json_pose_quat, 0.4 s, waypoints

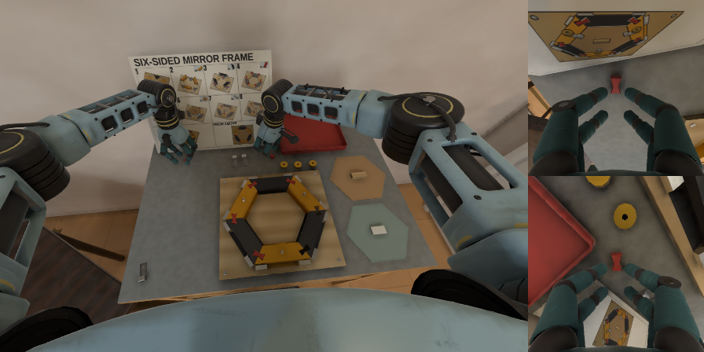R 577 -56 37, 8 11 -99, -78 63 1, 22, tips 19 -19 131, 19 19 131, -19 19 131, -19 -19 131. L 562 229 37, -14 3 -99, -19 -98 0, 21, tips 19 19 131, 19 -19 131, -19 -19 131, -19 19 131. Base. Head -5 58. Camera 124 -5 587, 53 -5 -85, -9 -100 0
{"right": {"position": [0.577, -0.056, 0.037], "rotation": [0.062, -0.431, 0.900, 0.033], "gripper": 0.022, "thumb": [0.019, -0.019, 0.131], "index": [0.019, 0.019, 0.131], "middle": [-0.019, 0.019, 0.131], "ring": [-0.019, -0.019, 0.131]}, "left": {"position": [0.562, 0.229, 0.037], "rotation": [0.006, -0.993, 0.094, 0.069], "gripper": 0.021, "thumb": [0.019, 0.019, 0.131], "index": [0.019, -0.019, 0.131], "middle": [-0.019, -0.019, 0.131], "ring": [-0.019, 0.019, 0.131]}, "base": [0.000, 0.000, 0.000], "head": [-0.088, 1.012]}

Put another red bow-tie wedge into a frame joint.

{"right": {"position": [0.576, -0.053, 0.021]}, "left": {"position": [0.561, 0.230, 0.038]}}
